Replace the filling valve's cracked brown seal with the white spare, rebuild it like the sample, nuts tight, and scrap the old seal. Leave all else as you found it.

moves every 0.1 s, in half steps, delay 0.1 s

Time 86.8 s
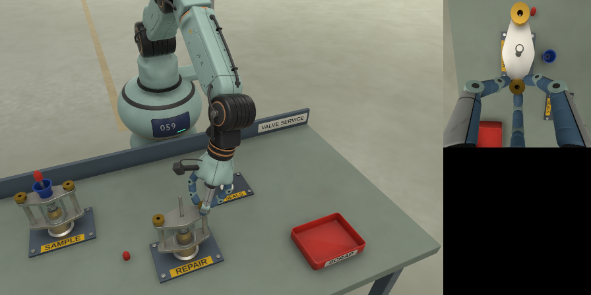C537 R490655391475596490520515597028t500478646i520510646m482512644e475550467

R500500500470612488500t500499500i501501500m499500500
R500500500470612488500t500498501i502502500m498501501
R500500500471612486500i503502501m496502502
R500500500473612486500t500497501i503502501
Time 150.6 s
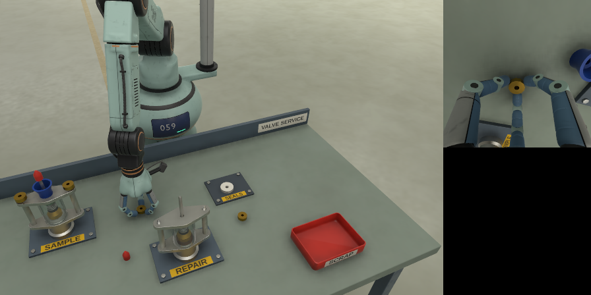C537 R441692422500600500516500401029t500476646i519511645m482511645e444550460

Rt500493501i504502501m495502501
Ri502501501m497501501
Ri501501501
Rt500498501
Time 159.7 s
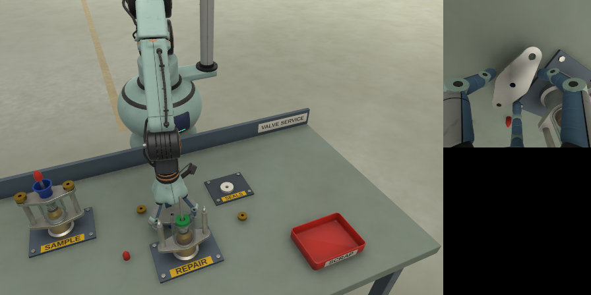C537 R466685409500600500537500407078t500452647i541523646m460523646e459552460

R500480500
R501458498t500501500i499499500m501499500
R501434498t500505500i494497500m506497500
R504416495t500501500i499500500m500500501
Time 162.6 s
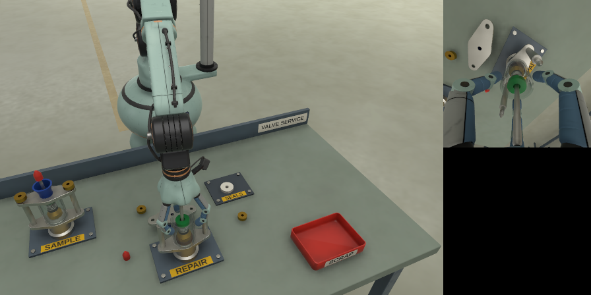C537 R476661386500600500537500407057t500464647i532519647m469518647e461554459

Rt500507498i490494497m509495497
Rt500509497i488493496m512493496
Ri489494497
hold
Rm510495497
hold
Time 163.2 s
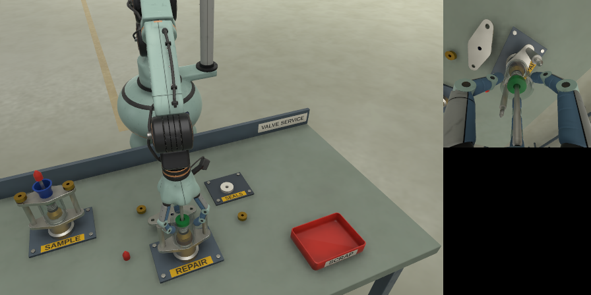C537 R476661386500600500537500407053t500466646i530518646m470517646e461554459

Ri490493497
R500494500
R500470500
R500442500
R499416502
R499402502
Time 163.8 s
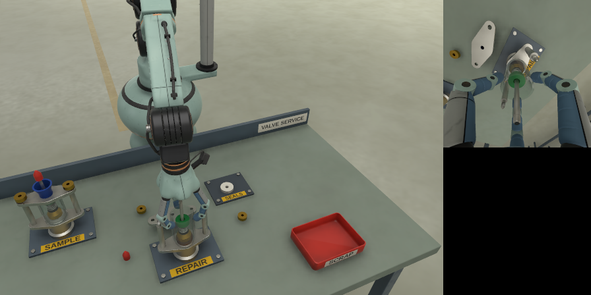C537 R477655386500600500537500407053t500465646i530517646m470517646e461551461

R500394500
R500398500
R500396500
R505400504
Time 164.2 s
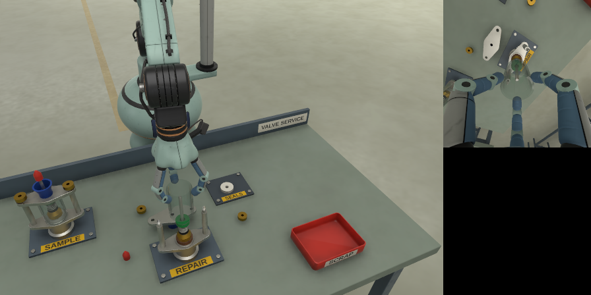C537 R477633386500600500537500407053t500465646i530517646m470517646e460543467

R528422512
R557446520
R580478526
R588504528
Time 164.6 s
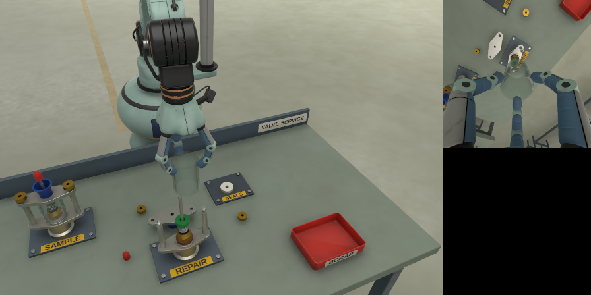C537 R483616388500600500537500407053t500465646i530517646m470517646e462539471

R581536528
R570560523
R551580518
R532592511
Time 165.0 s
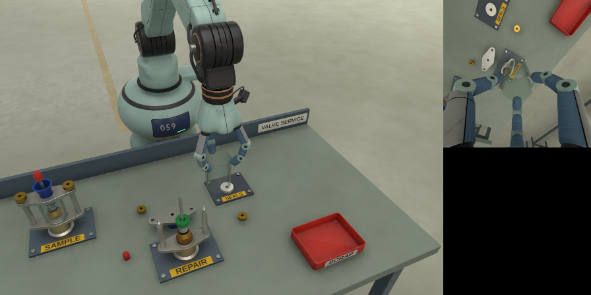C537 R500622394500600500537500407053t500465646i530517646m470517646e469540473

R521598506
R521596506
R521598508
R519598507
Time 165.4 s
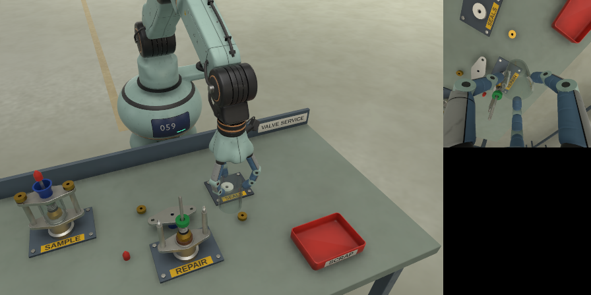C537 R506643396500600500537500407053t500465646i530517646m470517646e474546469

R517598507
R515594504
R510580503
R504560501i489494497m510493497
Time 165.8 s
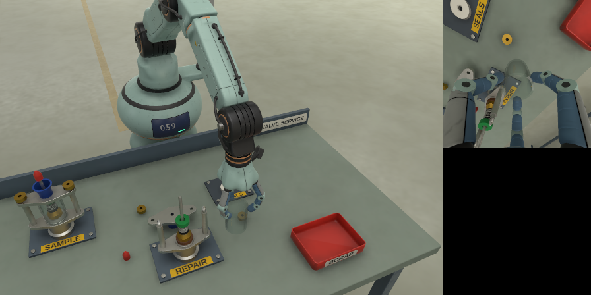C537 R510664397500600500537501407053t500465646i530517646m470517646e478556464

R500540500
R500522500
R500514500
R500512500t500506499i492495498m508496498
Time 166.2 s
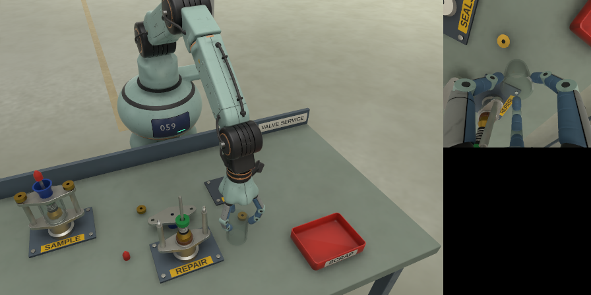C537 R510674397500600500537500407053t500465646i530518646m470516646e480561461

R500508500t500502499i497498499m503499499
Rt500499500i501501500m499501500
Rt500497500i503502500m497502500
Rt500495500i504503500m496502500
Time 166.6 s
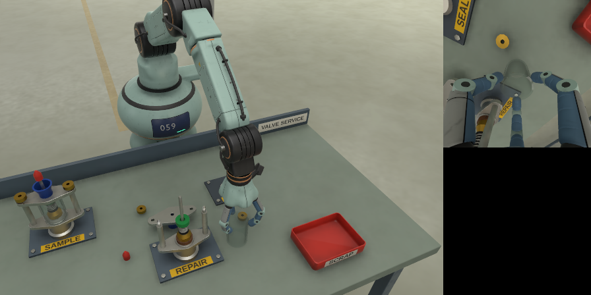C537 R510676397500600500537500407055t500464646i531518646m469517646e480562461

Rt500494500i505503500m495503500
Rt500496500i504502500m496503500
hold
hold
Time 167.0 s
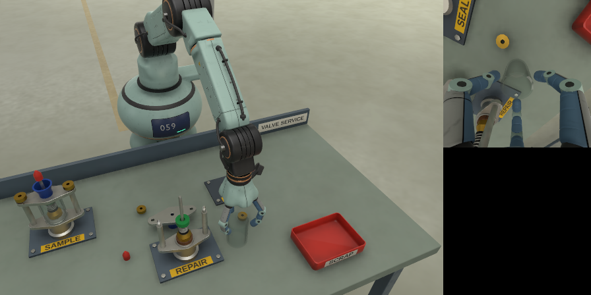C537 R510676397500600500537500407067t500458646i535521646m464520646e480562461

hold
R500480500
R498458499t500503500i497498500m503499500
R494434498i496497500m504498500
R486418496t500504500
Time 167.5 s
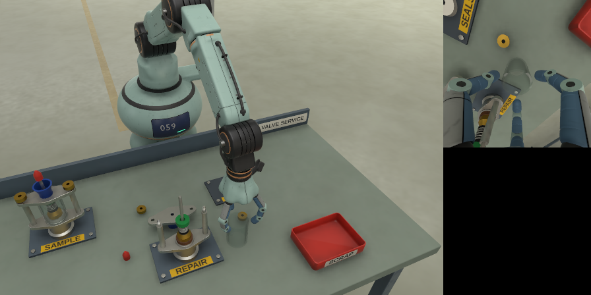C537 R510671397500600500537500407067t500459646i536521646m464521646e479559462

R475410493i497498500m503498500
R466414489t500506499i493496498m507496498
R458416487t500501500i499499500m501499500
R455418484t500504499i495497499m505497499
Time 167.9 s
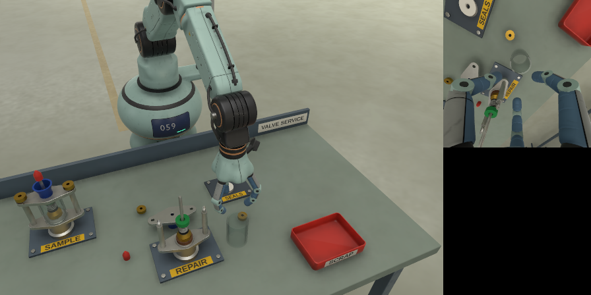C537 R505653396500600500537500407057t500463646i531518646m469518646e474550467

R447422481t500500501i500500501m500500501
R439432479t500503500i496498500m505498500
R428448474t500499501i501501501m499501501
R421472472t500503499i496498499m504498499
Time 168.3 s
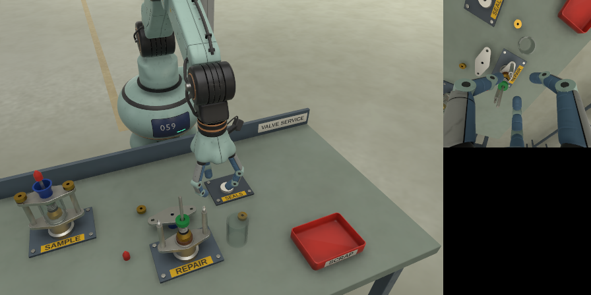C537 R494636392501600500537500407051t500466646i528516646m472516646e467543469

R424506473t500502501i500500501m500500501
R436536476t500502500i497498500m503498500
R464560486t500501501i500500501m499500501
R488572497t500501500
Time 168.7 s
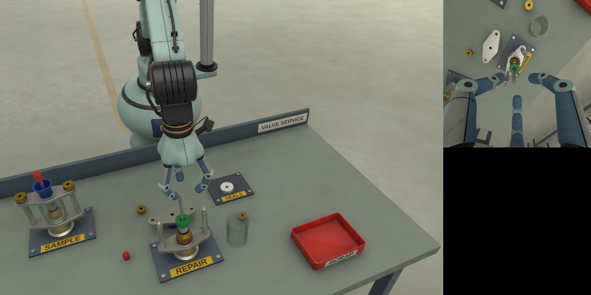C537 R478636386501600500537500407046t500468646i527515646m474515646e460544466

R500576500
R502572501
R500562500
R500546500
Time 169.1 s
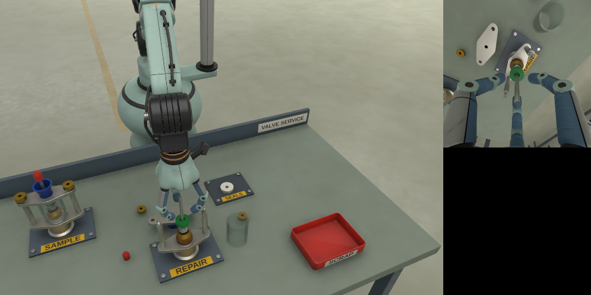C537 R477652386500600501537500407046t500469647i526515647m473515647e461550462

R500532500
R500526500
hold
R500504500
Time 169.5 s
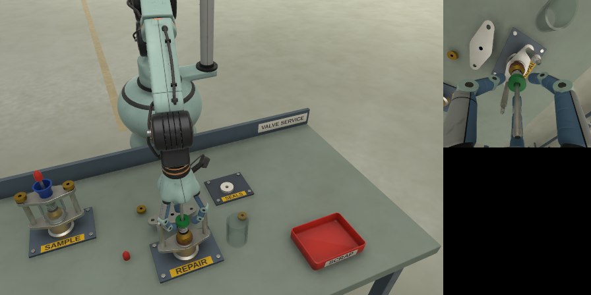C537 R476660386500600500537500407046t500469647i526515647m473515647e461554460

Rt500506500i495497500m506497500
Rt500512500i490494500m511494500
Rt500509500i493496500m508496500
Rt500504499i494497498m506497498
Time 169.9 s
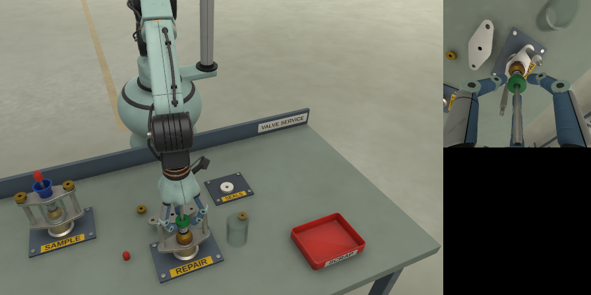C537 R476661386500600500537500407036t500474647i522513647m477513647e461554459

Rt500506497i491495496m508495496
Rt500508496i488493494m511494494
Rm510494495
hold
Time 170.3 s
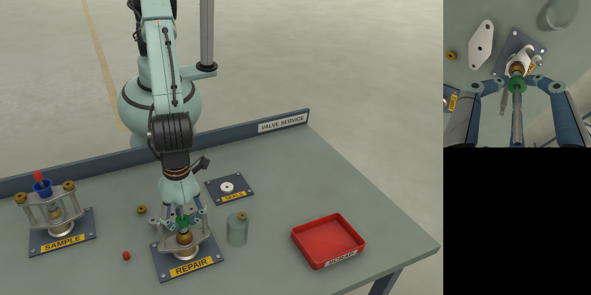C537 R476661386500600500537500407029t500477646i520512647m481511646e461554459

Ri490493495m509495496
hold
hold
R500478500
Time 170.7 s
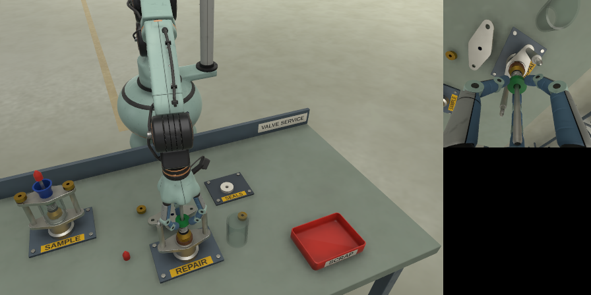C537 R476661386500600500537500407029t500477646i520511646m481511646e461554459

R500454500
R500432500
R500418500
R500410500
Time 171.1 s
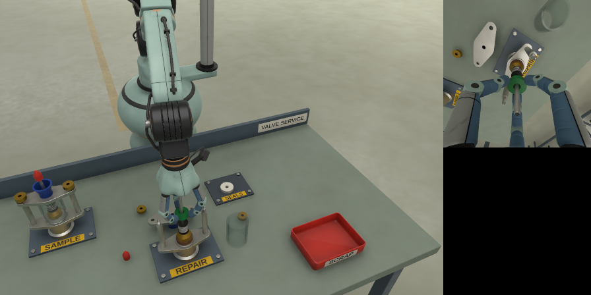C537 R477652386500600500537500407029t500477646i520511646m481511646e461550462

R498416506
R488430530
R474452557
R465486575
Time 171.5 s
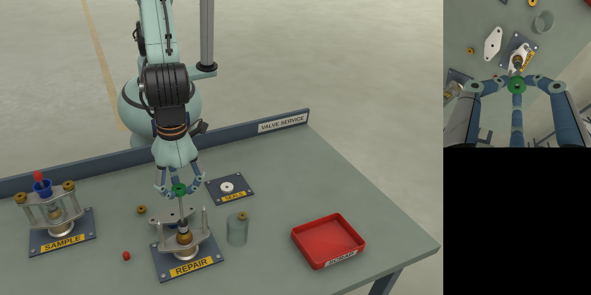C537 R476634388500600500537500407029t500477646i520511646m481511646e459541469

R463520583
R467552574
R473570561
R475582553
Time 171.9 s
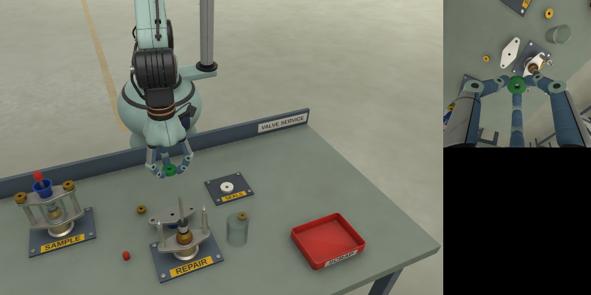C537 R468637405501600500537499407029t500477646i520511646m481511646e456531479

R478586550
R479586548
R479586548
R479590548
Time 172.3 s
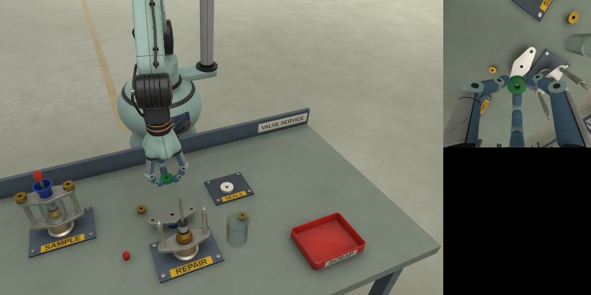C537 R463656416500600500537500407029t500477646i520511646m481511646e455532478

R479588546
R480590542
R484588535
R490580522
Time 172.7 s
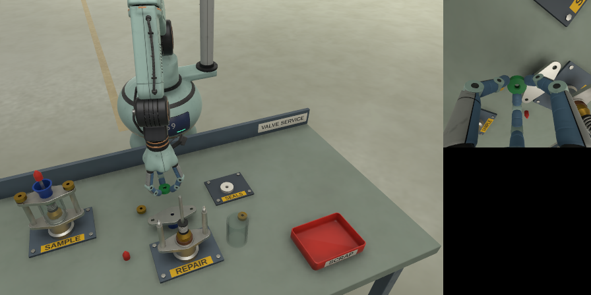C537 R459675427500600500537500407029t500477646i520511646m481511646e454538471

R495560509
R499540504
R500522500
R500516500
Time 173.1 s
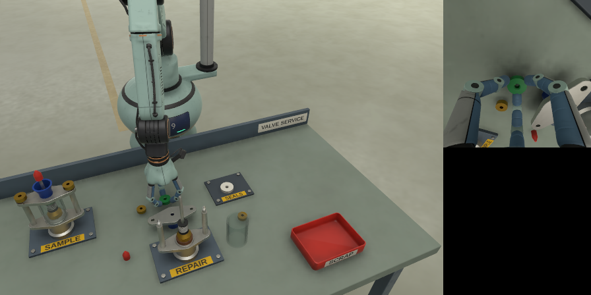C537 R457689430500600500537500407029t500477646i520511646m481511646e455546464

R500514500t500506498i493494497m506496498
R500508500t500502499i498498499m502499499
Rt500499500i501501500m499501500
Rt500497500i503502500m497502500
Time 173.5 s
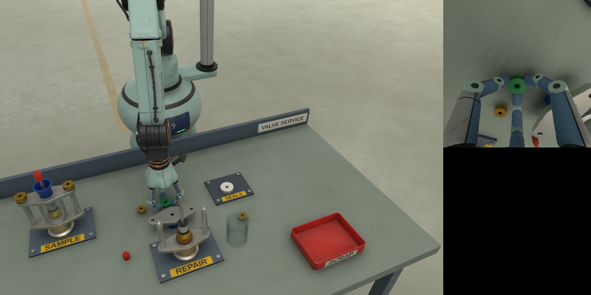C537 R457692430500600500537500407030t500477646i520511646m481511646e455548462

Rt500495500i504503500m496502500
Rt500494500i505503500m495503500
Rt500494500
Rt500497500
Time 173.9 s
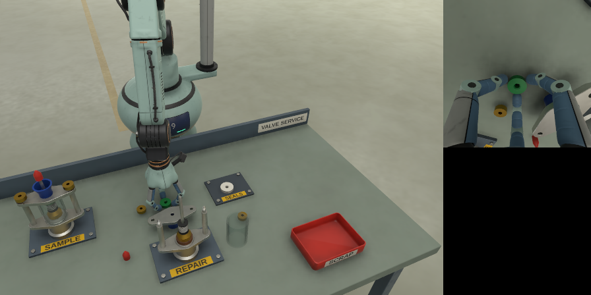C537 R457692430500600500537500407039t500472646i524514646m477513646e455548462

hold
Rt500501500
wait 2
R500484500
R501464498i499500500m501500500
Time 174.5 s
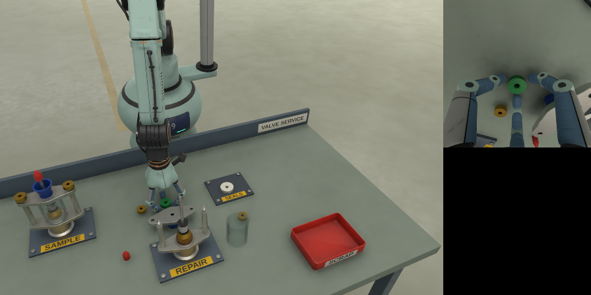C537 R457691430500600500537500407044t500470646i526515646m474515646e455548462

R504436493t500503499i495497498m505497498
R509410484t500499500i499500500m500500501
R514400471t500503499i496498499m503498499
R518404457t500498501i502501501m499501501
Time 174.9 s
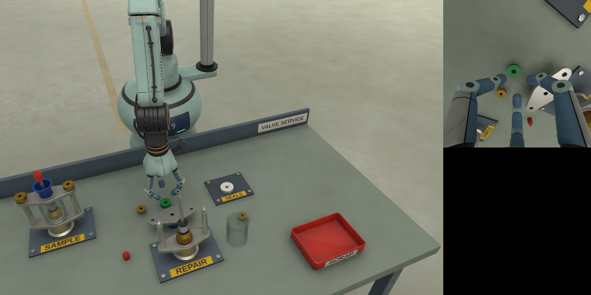C537 R459676427500600500537500407040t500470646i524514646m476514646e454539470

R522406448t500502500i497498500m504498499
R523406446t500501501i501501501m499501501
R525406447t500502499i497498499m503498499
R525408447t500501500i501501500m498501500
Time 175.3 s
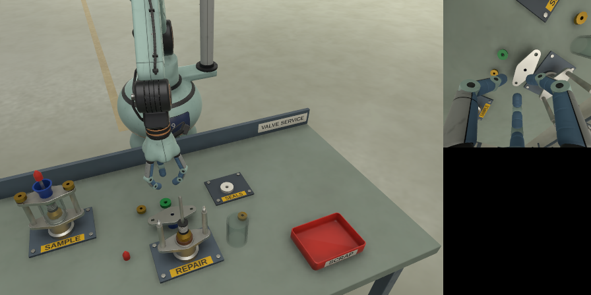C537 R463655416500600500537500407038t500472646i523513646m478513646e455532478

R525412445
R527414437t500499501i501500501m499500501
R533432426t500502499i496497499m505497499
R537460417t500499500i501500500m499500500
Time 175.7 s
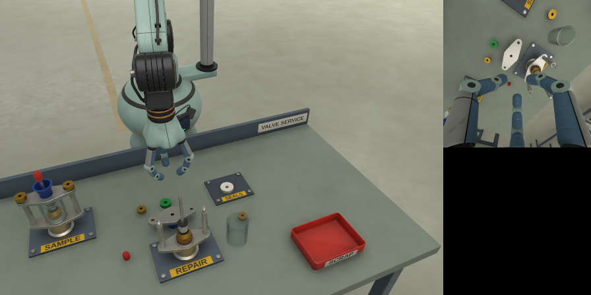C537 R468638405500600500537500407039t500472646i523514646m477514646e456531479

R538498415t500501500i501501500m499501500
R533536424t500499501i501501501m499501501
R518566455t500503500i495498499m505498499
R507582483t500499500i501500500m499500500
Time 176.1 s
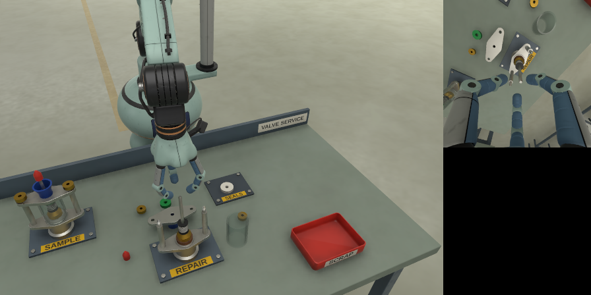C537 R476638386500600501537501407037t500473646i523513646m477513646e459543467

R501588498t500501500i501500500m499501500
R500586500t500500501
R500574500
R500556500
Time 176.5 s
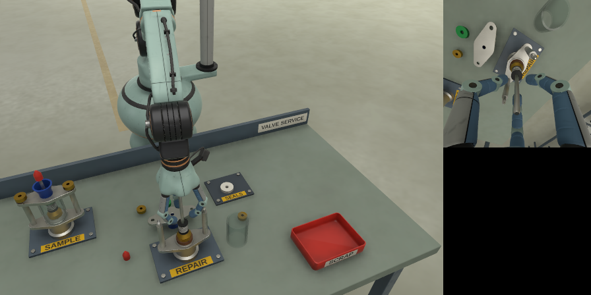C537 R476656386500600501537501407036t500474647i522513646m478513646e461551461

R499540502
R499526502t500500499
R500514500
hold
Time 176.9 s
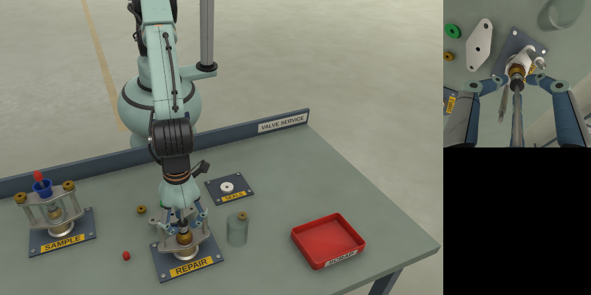C537 R476664386500600500537500407036t500474647i522513646m478514646e461555459

R500500500
Rt500505500i496498500m504497500
Rt500511500i490495500m509494500
Rt500511500i490495500m509494500
Rt500502499i497498499m503498499
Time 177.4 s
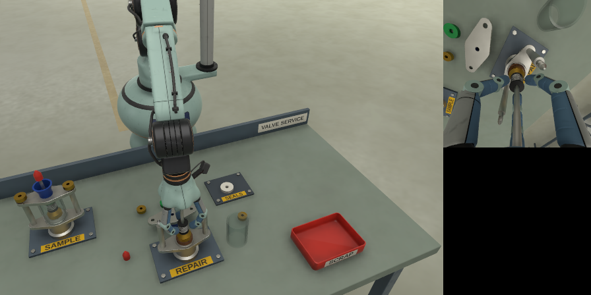C537 R476664386500600500537500407028t500479646i519511646m481511646e461556458

Rt500504497i495496496m505497497
Rt500506496i493495495m507496495
Rt500505498i495496497m505498497
Rt500504498i495497498m504498498
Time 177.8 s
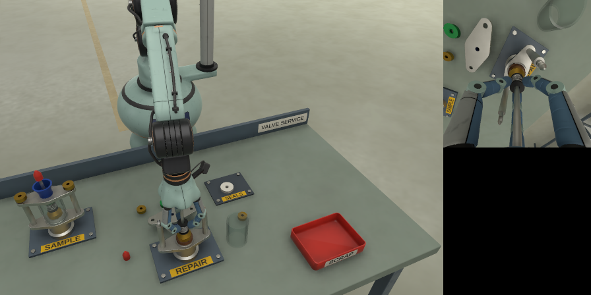C537 R476664386500600500537500407021t500481646i516509646m484509646e461556458

hold
hold
R500468500
R500432500
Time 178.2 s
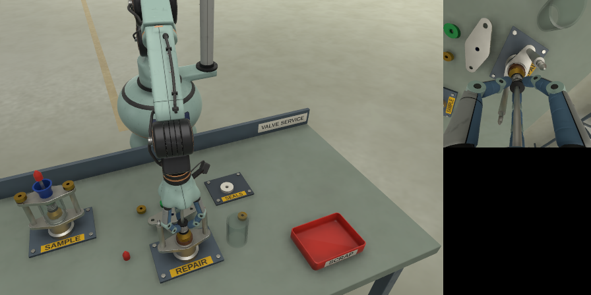C537 R476664386500600500537500407021t500481646i516509646m484509645e461556458

R500406500
R500394500t500505498i494496497m505498498
R500390500i495496497
R503390505t500506498i494495497m506497498
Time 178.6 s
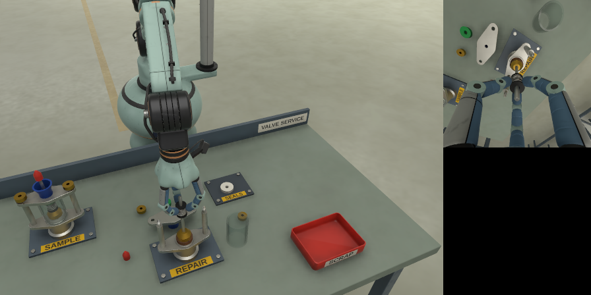C537 R477646386500600500537500407021t500481646i516509646m484509645e460548464

R521416529i493495496m507496497
R543446555t500507498i492494496
R555494571t500505498i494495497m505497497
R555534571t500504498i495496498m504498498
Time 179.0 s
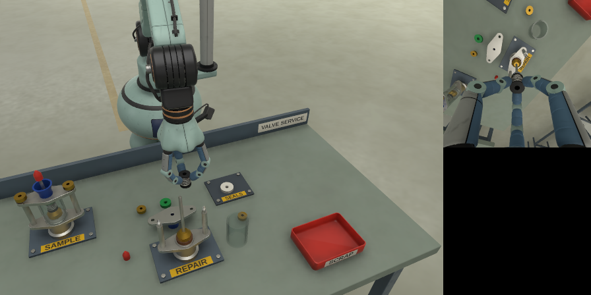C537 R481628392500600500537500407021t500481646i516509645m485509645e461538472

R546570560
R534590542t500505498i494496497
R528600535t500506497i493495496m506497497
R527604532t500507497i492494496m507496497
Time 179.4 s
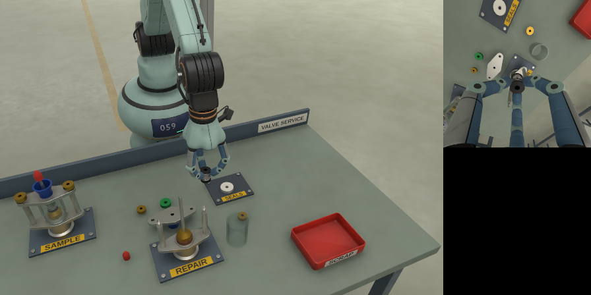C537 R491641405500600500537500407021t500481646i516509646m484509645e466536476

R525604532
R525604532
R522602527
R518602524
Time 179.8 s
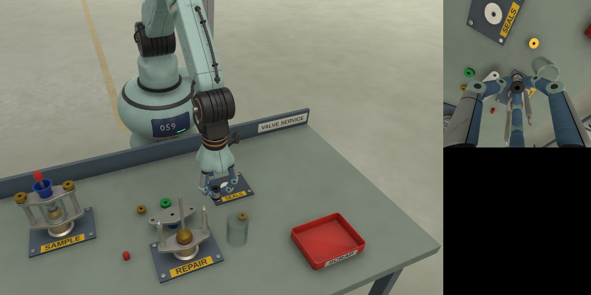C537 R497663412500600500537500407021t500481645i516509646m485509645e472543472

R512588516
R504568507
R501544502
R500526500t500504499i495496498m503498499
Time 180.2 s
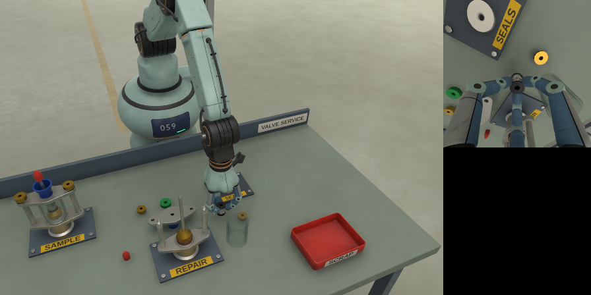C537 R499682415500600500537500407021t500481645i516509646m485509645e476552466

R500516500
R500514500t500503499i496497498m503498499
R500508500t500501499i499499499m501499499
Rt500499500i501500500m500501500
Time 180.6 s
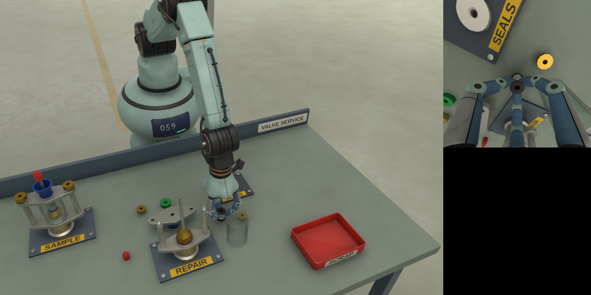C537 R499687415500600500537500407021t500481646i516509646m484509646e477555464

Rt500497500i503502500m498502500
Rt500495500i504502500m496503500
Rt500494500i505503500m494503500
hold
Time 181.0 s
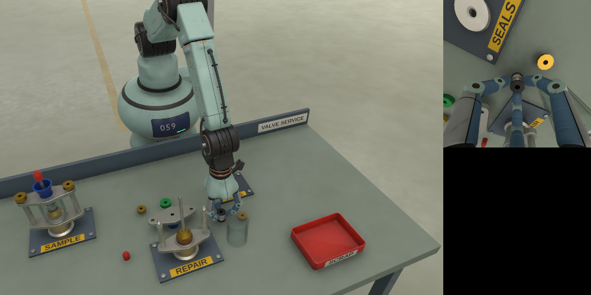C537 R499687415500600500537500407027t500478646i519511646m482510646e477556464

Ri503502501m496502501
hold
hold
R500482500
